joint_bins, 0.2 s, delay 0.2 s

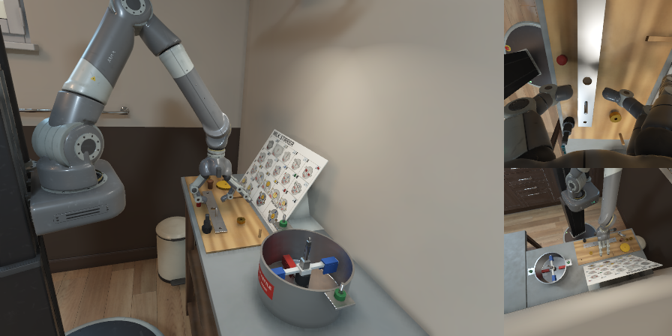R joints -32 28 -40 128 21 40 -23, 469 -23 49, 0 0 -100, 95 -32 0, 49, tips 0 -37 159, 30 124 157, 0 35 160, -30 125 157. Torso joints 778. Camera 24 -788 525, 58 73 -36, 80 -59 9

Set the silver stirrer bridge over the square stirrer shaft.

134 133 135 129 137 121 124 81 128 128 128 128 128 128 128 128 128 128 128 128 128
